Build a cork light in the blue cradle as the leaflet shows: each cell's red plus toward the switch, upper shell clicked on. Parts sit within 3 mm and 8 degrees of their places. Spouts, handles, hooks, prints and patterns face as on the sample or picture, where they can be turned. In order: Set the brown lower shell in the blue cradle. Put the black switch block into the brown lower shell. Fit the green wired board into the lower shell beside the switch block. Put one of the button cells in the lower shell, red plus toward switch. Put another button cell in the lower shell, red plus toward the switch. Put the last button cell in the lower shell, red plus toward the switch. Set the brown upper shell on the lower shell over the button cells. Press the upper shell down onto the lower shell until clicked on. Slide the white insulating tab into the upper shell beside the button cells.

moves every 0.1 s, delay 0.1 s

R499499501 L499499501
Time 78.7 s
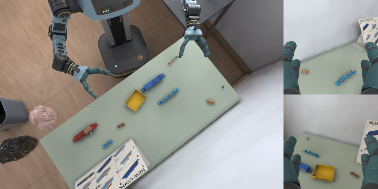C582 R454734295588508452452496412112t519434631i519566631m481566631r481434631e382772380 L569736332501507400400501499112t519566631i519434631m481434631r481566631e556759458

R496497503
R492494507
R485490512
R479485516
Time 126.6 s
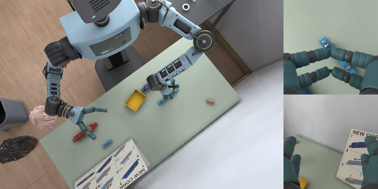C582 R454727248593508463463496407112t519434631i519566631m481566631r481434631e379770323 L549792296553584487477500403000t519507608i519493608m481491609r481509609e575708340

L489499506501535501500e510487516
L489499505501535501500e510489518
L489500504500535501500e513499525
L489500501500535501500e515508531
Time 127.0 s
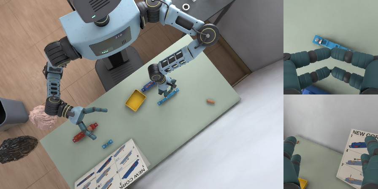C582 R454727248593508463463496407112t519434631i519566631m481566631r481434631e379770323 L546792297544584469443500418000t519507608i519493608m481491609r481509609e577705344

L490500496500536501500e516513536
Re500500499 L491500491500536500500e514516537
L492499490500536500500e511516537
L493499493500535500500e510513538
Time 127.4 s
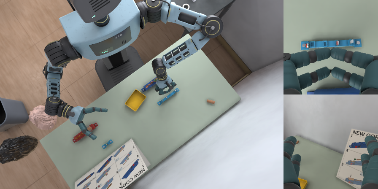C582 R454727248593508463463496407112t519434631i519566631m481566631r481434631e379770323 L541793294524585453410500456000t519507608i519493608m481491609r481509609e584710359

L493499497500535501500e508510539
L492500502500535501500e506508538
L491500507500536501500e504506537
L490500511500536501500e502504534
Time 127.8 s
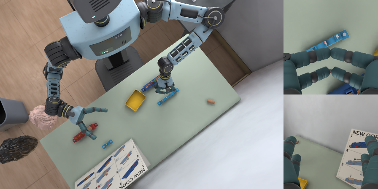C582 R454727248593508463463496407112t519434631i519566631m481566631r481434631e379771322 L538792293504585448400500492000t519507608i519493608m481491609r481509609e586713368

L488499515500536501500e501500530
L486499518500536500500e500499525
L485500521500536500500e499499520
L483500522500535500500e499499515
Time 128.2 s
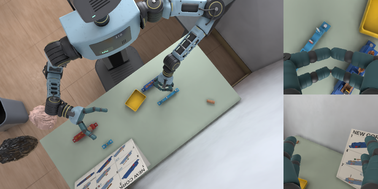C582 R454727248593508463463496407112t519434631i519566631m481566631r481434631e379770323 L533793300479586453409500541000t519507608i519493608m481491609r481509609e586714381

L482499523500534500500e499500513
L482499523501532500500e499501508
L485501520501527500500
L488502516501521500500
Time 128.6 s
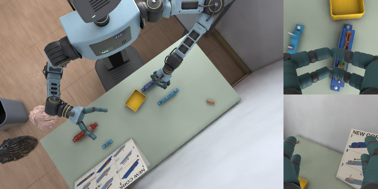C582 R454727248593508463463496407112t519434631i519566631m481566631r481434631e379770323 L527792307464586463429500570000t519507608i519493608m481491609r481509609e586714385

L491504512500513500500
L494507510500507500500
L495508508
L497507506
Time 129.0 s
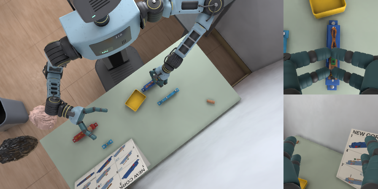C582 R454727248593509463463496407112t519434631i519566631m481566631r481434631e379770323 L524794311459586469440500580000t519507608i519493608m481491609r481509609e586714385

L498504503
hold
hold
hold
L499503500
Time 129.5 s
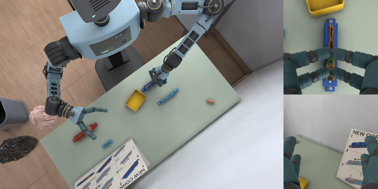C582 R454727248593509463463496407112t519434631i519566631m481566631r481434631e379770323 L523796312459586470441500580000t519507608i519493608m481491609r481509609e586715385

L499506500
L498508500
L498507500
L498505500
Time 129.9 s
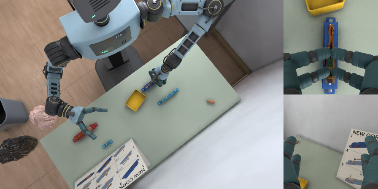C582 R454727248593509463463496407112t519434631i519566631m481566631r481434631e379770323 L523798312459586470441500580000t519507608i519493608m481491609r481509609e586715383

L499503500
L499502500
hold
hold
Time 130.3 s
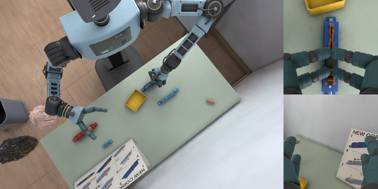C582 R454727248593509463463496407112t519434631i519566631m481566631r481434631e379770323 L523799312459586470441500580000t519507608i519493608m481491609r481509609e586716382

hold
L499500501t500501500i500500499m500501499
Lt500504500i500496500m500498499r500502499
Lt500508501i500492501m500494500r500506500
Lt500509501i500491501m500493500r500508501
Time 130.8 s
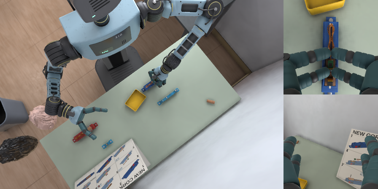C582 R454727248593508463463496407112t519434631i519566631m481566631r481434631e379770323 L523799312459586470441500580002t519509608i519491608m481490609r481509608e586716382

Lr500506501
hold
Lm500498500
hold
hold
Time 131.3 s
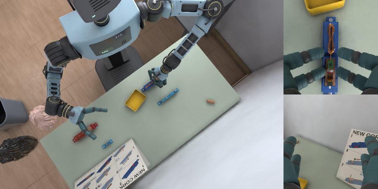C582 R454727248593508463463496407112t519434631i519566631m481566631r481434631e379770323 L523799312459586470441500580017t519517609i519483609m481483609r481516609e586716382

hold
L500497501
L500494500
L501489499
L502487496500500501500
L507487488499500502500
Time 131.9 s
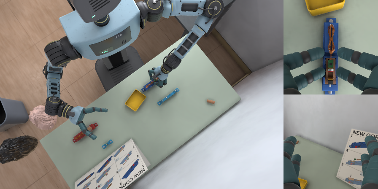C582 R454727248593508463463496407112t519434631i519566631m481566631r481434631e379770323 L523797311459586470441500580017t519517609i519483609m481483609r481516609e586715383

L512490478498501503500
L519493466496501504500
L524496457495500505500
L527497452495500506500e500500473
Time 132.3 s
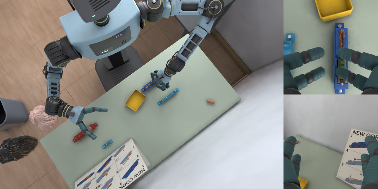C582 R454727248593508463463496407112t519434631i519566631m481566631r481434631e379770323 L527794305455584468441499581017t519517609i519483609m481483609r481516609e586714381

L526498453495500506500
L522498460495500505500
L517500471496499504500
L510503483
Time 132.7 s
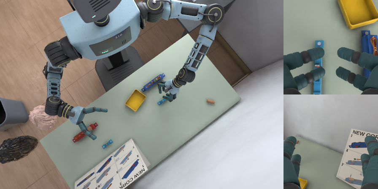C582 R454727248593509463463496407112t519434631i519566631m481566631r481434631e379770323 L536793286449578464442499581017t519517609i519483609m481483609r481516609e586716371

L505507492
L502508497499500500500
L500507500
hold
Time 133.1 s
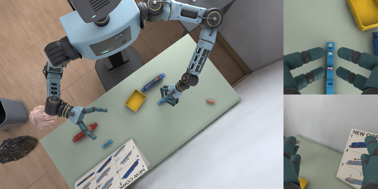C582 R454727248593509463463496407112t519434631i519566631m481566631r481434631e379770323 L538795283448577462441500581017t519517609i519483609m481483609r481516609e585718369

hold
hold
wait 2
L499505501
L499511501
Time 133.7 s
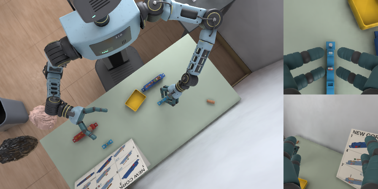C582 R454727248593508463463496407112t519434631i519566631m481566631r481434631e379770323 L539796283448576462441500581017t519517609i519483609m481483609r481516609e585718369

L499514500
L499514500
L499511500
L499507501
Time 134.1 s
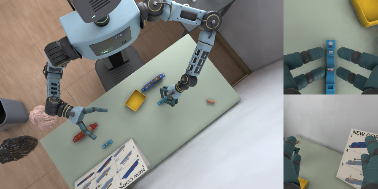C582 R454727248593509463463496407112t519434631i519566631m481566631r481434631e379770323 L538801283448576462441500581017t519517609i519483609m481483609r481516609e585720367

hold
L500501501
hold
hold
hold
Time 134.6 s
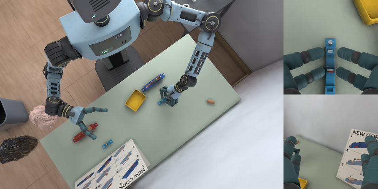C582 R454727248593509463463496407112t519434631i519566631m481566631r481434631e379770323 L538803283448576462441500581017t519517609i519483609m481483609r481516609e584721367

Lt500495500i500505500m500505500r500495500
hold
Lt500495500i500505500m500505500r500495500
Lt500495500i500505500m500505500r500495500
Lt500495500i500505500m500505500r500495500
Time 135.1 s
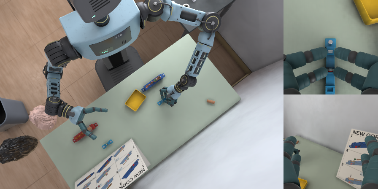C582 R454727248593508463463496407112t519434631i519566631m481566631r481434631e379770323 L538803283448576462441500581006t519511609i519489609m481489609r481511609e584721367

Lt500495500i500505500m500505500r500495500
Lt500495500i500505500m500501500r500499500
Lt500499499i500501499m500501499r500498499
Lt500499498i500502498m500504497r500496497
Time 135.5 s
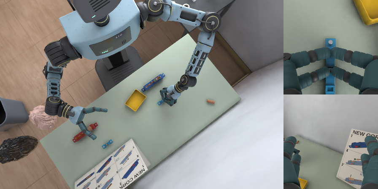C582 R454727248593508463463496407112t519434631i519566631m481566631r481434631e379770323 L538802283448577462441500581000t519506610i519493610m481491610r481509610e584721367

Lt500500498i500501498m500503498r500497498
hold
hold
L499497501
L499493501
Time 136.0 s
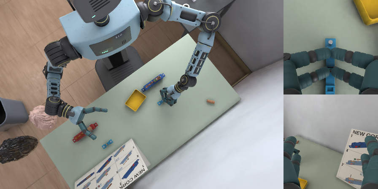C582 R454727248593508463463496407112t519434631i519566631m481566631r481434631e379770323 L538802283448577462441500581000t519507608i519493608m481491609r481509610e585721367

L498487503
L497483507
L492480516501500499500
L488480527
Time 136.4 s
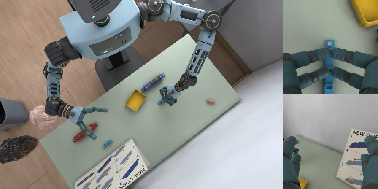C582 R454727248593508463463496407112t519434631i519566631m481566631r481434631e379770323 L538799284448577462441500581000t519507608i519493608m481491609r481509610e585719369

L482482539501500499500e503485529
L478486547501500499500e501489536
L475491551502501498500e499494538
L476496549e497498536
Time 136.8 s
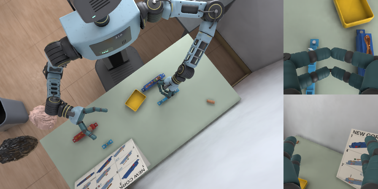C582 R454727248593508463463496407112t519434631i519566631m481566631r481434631e379770323 L532792298450578463441500581000t519507608i519493608m481491609r481509610e586714383

L481500541502501499500
L486502530
L491505519
L494507511
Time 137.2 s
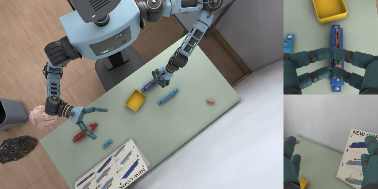C582 R454727248593508463463496407112t519434631i519566631m481566631r481434631e379770323 L526792311451579464441500581000t519507608i519493608m481491609r481509610e585714391

L497508505
L498507502
L499504501500500499500
hold
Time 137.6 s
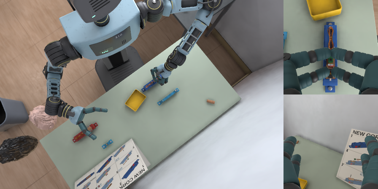C582 R454727248593509463463496407112t519434631i519566631m481566631r481434631e379770323 L525795313451580465442500581000t519507608i519493608m481491609r481509610e585715391

hold
hold
L500503501
L500507501
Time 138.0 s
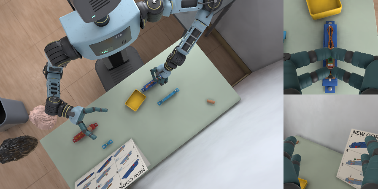C582 R454727248593508463463496407112t519434631i519566631m481566631r481434631e379770323 L525795313451580465442500581000t519507608i519493608m481491609r481509610e585715391

L499508500
L498506500
L498504499
L498503500
